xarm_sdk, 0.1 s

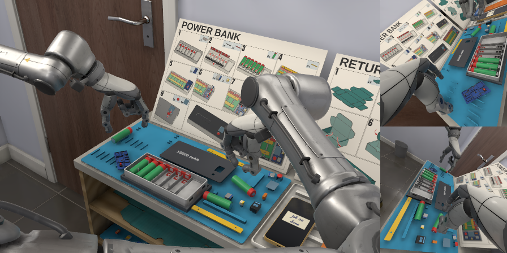R 651 -154 83, 0 0 -100, 21 98 0, 5, tips 17 36 122, 19 66 124, 7 47 80, -11 44 72. L 630 171 69, 0 -1 -100, -84 54 -1, 48, tips 11 -7 134, 16 -95 135, 7 -47 80, -11 -44 71. Base. Camera 65 -489 604, 66 53 -53, 63 -78 0
right.set_servo_cartesian([651.0, -153.7, 82.8, -179.9, 0.1, 168.1])
right.set_gripper_position(37)
right.move_thumb(17.2, 35.7, 122.0)
right.move_index(18.7, 65.9, 124.1)
right.move_middle(6.8, 46.9, 80.4)
right.move_ring(-10.7, 43.5, 71.8)
left.set_servo_cartesian([630.2, 170.9, 69.0, -179.5, -0.5, -123.0])
left.set_gripper_position(397)
left.move_thumb(11.4, -6.6, 133.9)
left.move_index(15.8, -95.3, 135.3)
left.move_middle(6.7, -47.1, 80.0)
left.move_ring(-10.9, -43.8, 70.9)
base.move(0.0, 0.0, 0.0)

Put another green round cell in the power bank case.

right.set_servo_cartesian([651.0, -154.0, 82.7, -180.0, 0.1, 168.1])
right.set_gripper_position(36)
right.move_thumb(17.0, 35.8, 121.6)
right.move_index(18.5, 65.3, 124.0)
right.move_middle(6.6, 47.3, 80.2)
right.move_ring(-10.3, 42.9, 71.5)
left.set_servo_cartesian([638.0, 186.8, 66.1, -179.3, -0.1, -106.5])
left.set_gripper_position(400)
left.move_thumb(11.2, -7.3, 133.8)
left.move_index(15.8, -95.5, 135.3)
left.move_middle(6.8, -47.5, 79.7)
left.move_ring(-10.9, -43.7, 71.0)
